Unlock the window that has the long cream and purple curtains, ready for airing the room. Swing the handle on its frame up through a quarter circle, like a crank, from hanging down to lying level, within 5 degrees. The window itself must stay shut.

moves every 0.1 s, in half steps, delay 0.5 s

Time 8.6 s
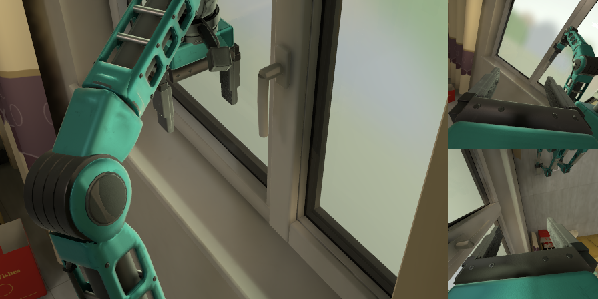C542 R488635415500600500417500444094e461611353 L380628345548507587585473455094e310683289

hold
R501502501500496497500
R506504503499490493500
R508508506498484489500
R511510509496478487500e481508512
R515512511497474484500e477510513
R516514512497472481500e483506505
R516514512495470480500e487504498
R516512512495470480500
R516512512497470481500
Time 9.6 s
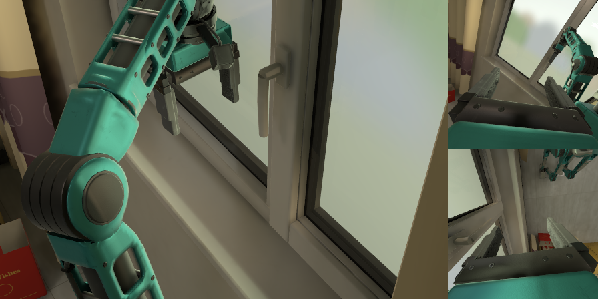C542 R490637416509600499426506433094e459612355 L380628345548507588585473455094e310683289

R514512512498470480500
R514510512497470479500
R514510512495470480500
R515512514497470481500e492500485
R515510514497470481500e492500483
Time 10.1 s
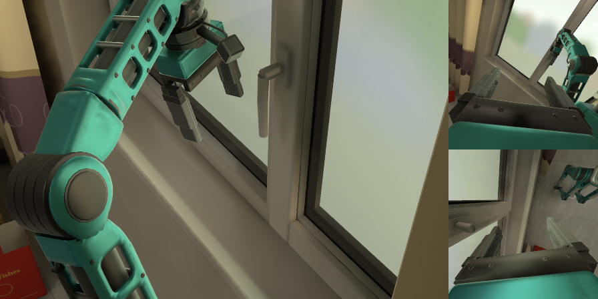C542 R494641419526597500448514416094e455613355 L380628345548507587585473455094e310683289

R515508511497470481500e491500484
R514510512497470479500e490502482
R512510513497470479500e490502482
R512508513497470481500
R512508513497470481500
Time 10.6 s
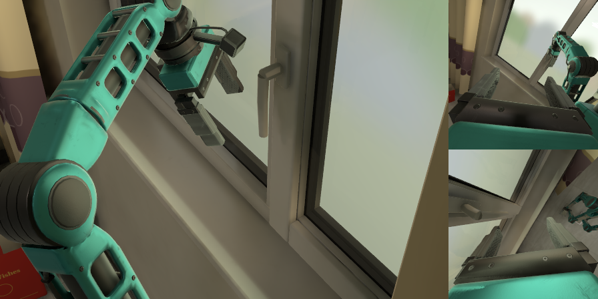C542 R498644423543590507478518404094e451613352 L381628345548507588585473455094e310683289

R512510513495470480500
R512508513495470480500
R511508515497470481500
R511508515497470481500
R509508513498470480500e504496478
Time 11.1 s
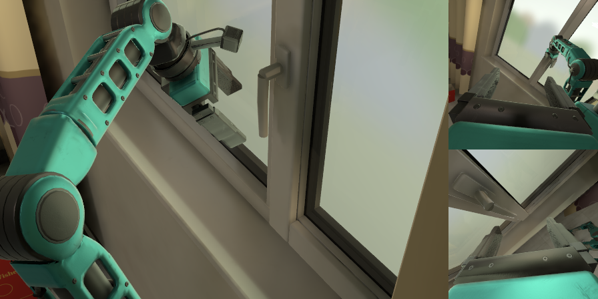C542 R502646427556581519510516402094e449614347 L381628345548507587585473455094e310683289

R508508512497472481500
R507506510497474484500
R507506510498480489500
R505504506499486490500
R503502503500492494500
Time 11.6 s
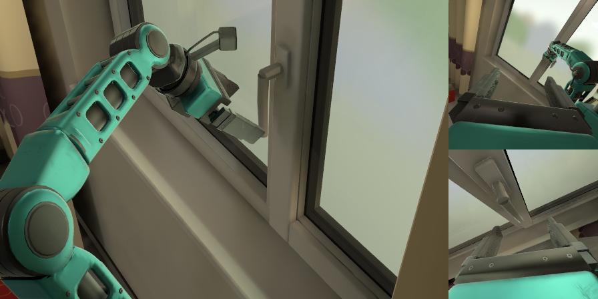C542 R505649431563569535543506410094e448614342 L380628345548507587585473455094e310683289

hold
hold
R501504501500500500483
R508516506
R515532511500500500465
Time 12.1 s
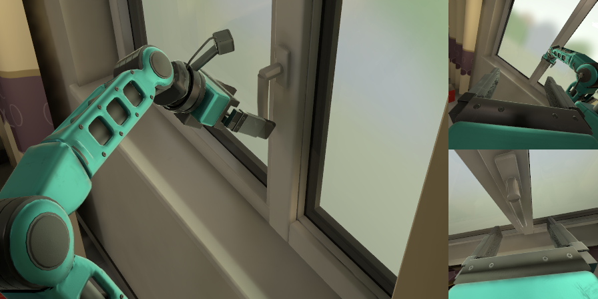C542 R506650433563564543556500417094e448613339 L380628345548507587585473455094e310683289

R523542517
R527542521500500500462
R527536521
R523528517500500500460
R518520511500500500460
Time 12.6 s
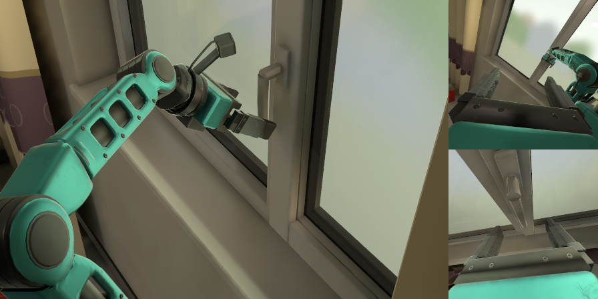C542 R508654434563564543556500417080e448613341 L380628345548507588585473455094e310683289

R511512506500500500460
R506504503500500500465
hold
hold
R505498493492500494500e503498500
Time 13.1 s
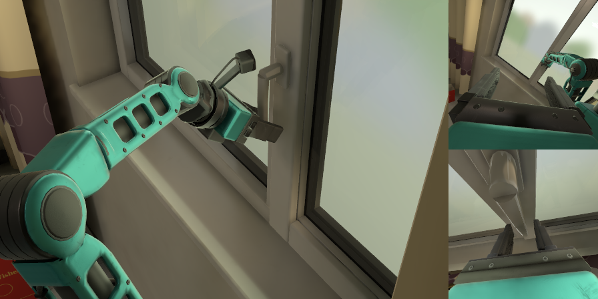C542 R515663439563564543556500417030e450613349 L380628345548507588585473455094e310683289

R511498485484500488500
R520496474474500483500
R527494462467502478500
R531490456462502475500
R531486456463502474500
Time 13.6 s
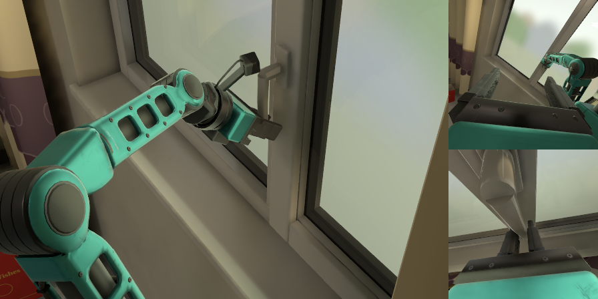C542 R516663439565564541557495418021e451613350 L380628345548507587585473455094e310683289

R529482458463502474500
R529478460463502474500e491506511
R529474460463504474500e492506512
R527470462463502474500
R526466466463502474500
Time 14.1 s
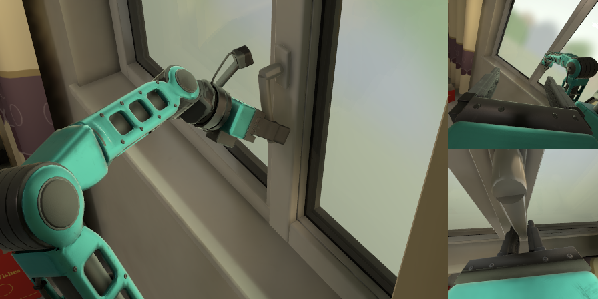C542 R520662433575561527554467423021e448615352 L380628346548507587585473455094e310683289

R524464467465502473500
R523460471465502473500
R521456473465502473500e489510512
R520454477465502473500e491508511
R517452480465502473500e488510511
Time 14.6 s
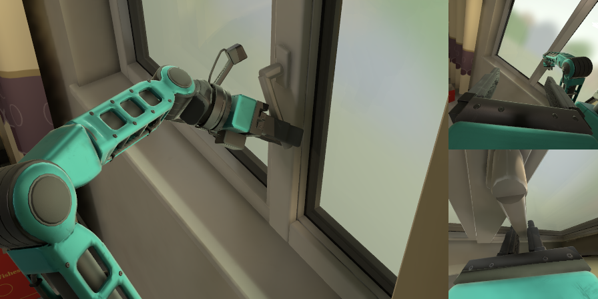C542 R525658425586550509544435438021e445617355 L380628346548507587585473455094e310683289

R515450484465500473500e487512512
R512448486465500473500e487512512
R510448491466500471500e488510511
R507446493467500473500
R506446497467500473500
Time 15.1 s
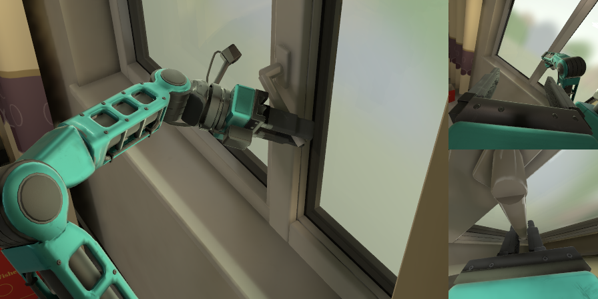C542 R529649419596529495526410465021e442619358 L380628345548507588585473455094e310683289

R503446500467500473500
R501452504473498476500
R500462506481498482500
R498472507489498488500
hold
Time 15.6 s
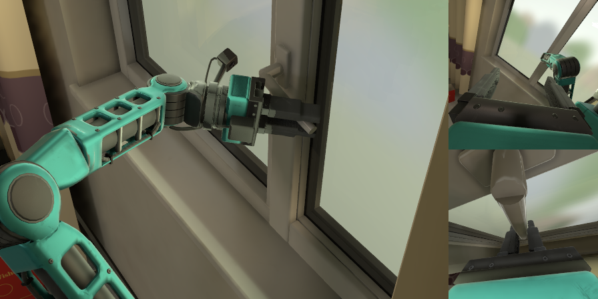C542 R531640416599509490508401491021e439622360 L381628345548507587585473455094e310683289

hold
hold
R501492504500500497515
R503498503500500500525
hold
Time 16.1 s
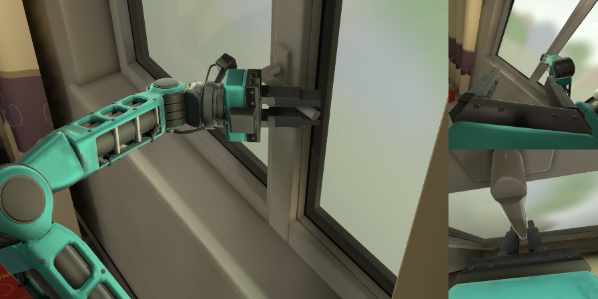C542 R531635416599497489498400506021e436624361 L381628345548507587585473455094e310683289

R501504499
hold
Re507494496
Re523482490
Re536472486
Re543470485
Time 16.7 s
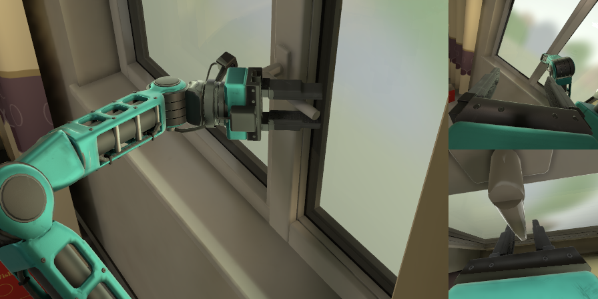C542 R531635416599497489498400506046e437624362 L381628345548507587585473455094e310683289

R499500499500500500540e543472485
R482500495500500500540e518484481
R458500489500500500540e488498478
R436498485500500500540e470506470
R423500480500500500534e472506463
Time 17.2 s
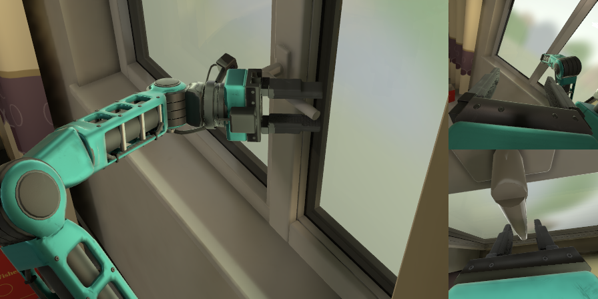C542 R531635416599497489498400506046e444619359 L380628345548507588585473455094e310683289

R419502479e482502459
R419502479e499494463
R433500482e510492472
R451500488e502496482
R475500493
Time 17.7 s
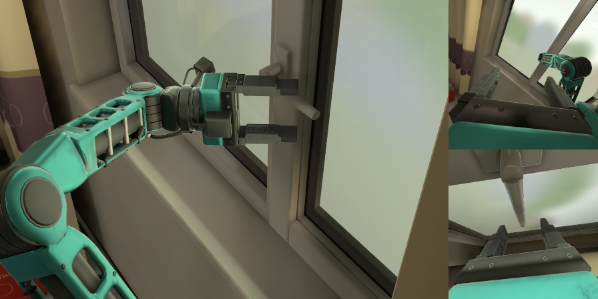C542 R518635413599497490498400506078e441618351 L380628345548507587585473455094e310683289

hold
R500500500
R501500501
hold
hold
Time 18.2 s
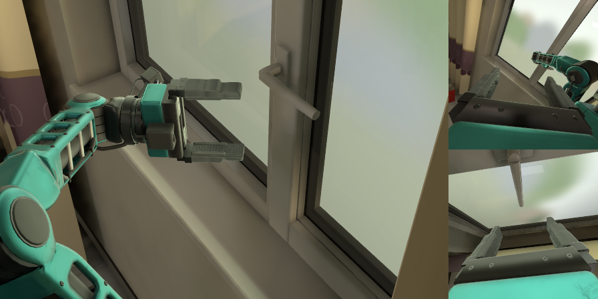C542 R502635409599497490498400506094e441617344 L380628345548507587585473455094e310683289

hold
hold
hold
hold
hold
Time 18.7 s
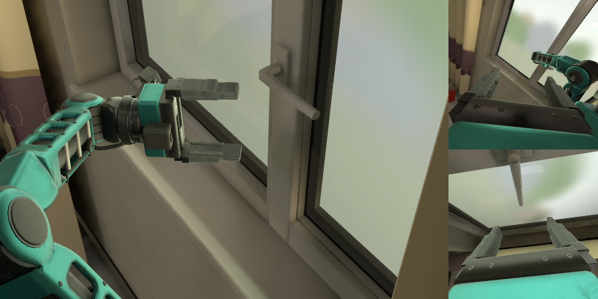C542 R502635409599497489498400506094e441617344 L380628345548507587585473455094e310683289

hold
hold
hold
hold
hold
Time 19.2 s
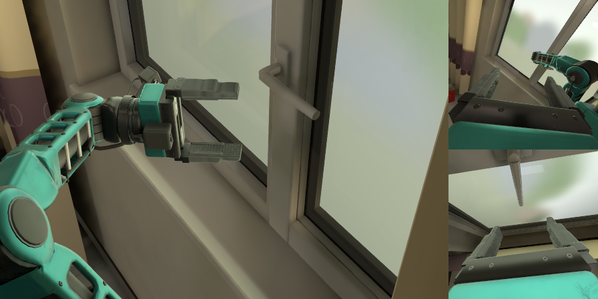C542 R502635409599497489498400506094e441617344 L380628345548507588585473455094e310683289

done
